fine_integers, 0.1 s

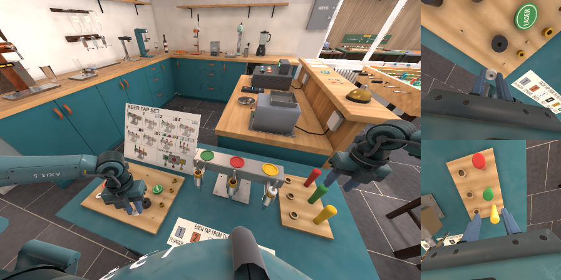R 441 -340 186, 0 0 -100, -10 -100 0, 46. L 275 315 91, -13 -5 -99, 32 -95 1, 23. Base. Head 11 40. Camera 112 17 592, 75 15 -64, 19 -98 0
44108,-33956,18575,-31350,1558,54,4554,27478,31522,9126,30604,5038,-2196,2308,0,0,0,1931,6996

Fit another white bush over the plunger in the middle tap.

44130,-33967,18555,-31349,1556,58,4554,28683,27986,13225,30616,5021,-2252,0,-19,22,0,1922,6992
